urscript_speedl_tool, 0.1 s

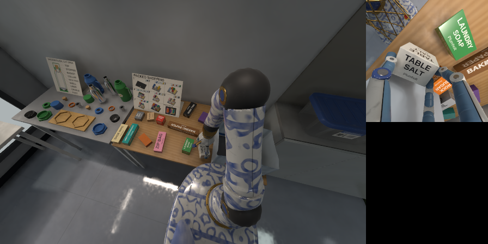R 135 735 322, 0 100 2, -8 -2 100, 63, tips 0 -77 150, 14 15 149, -14 15 149. Base. Camera 846, 0 83 56, 100 0 0

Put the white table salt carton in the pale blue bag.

speedl(in_tool([-0.002, 0.003, -0.234, 0.00, 0.00, 0.00]), a=5)
rq_move(169)
set_thumb([0.000, 0.000, 0.000])
set_index([0.000, 0.000, 0.000])
set_middle([0.000, 0.000, 0.000])
set_base([0.000, 0.000, 0.00])
